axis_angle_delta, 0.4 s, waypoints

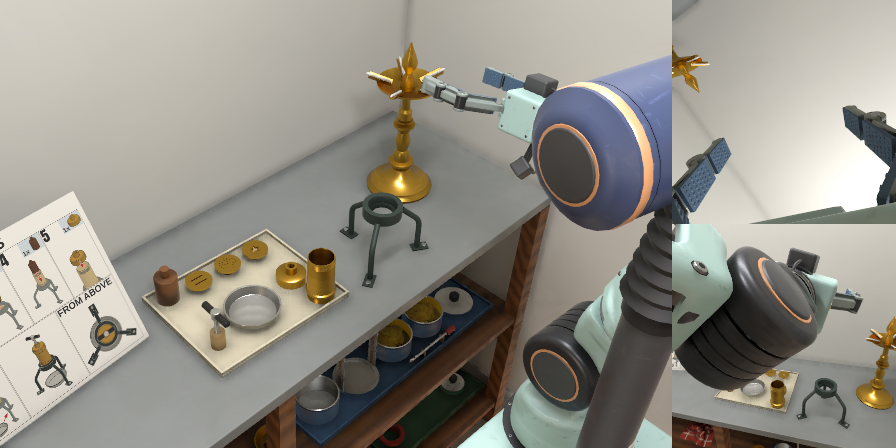R 433 -197 509, 100 0 -7, 2 97 24, 138. Base. Camera -269 709 1145, 56 -53 -64, -67 -74 2

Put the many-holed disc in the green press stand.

base: 1.2 0.0 0.0
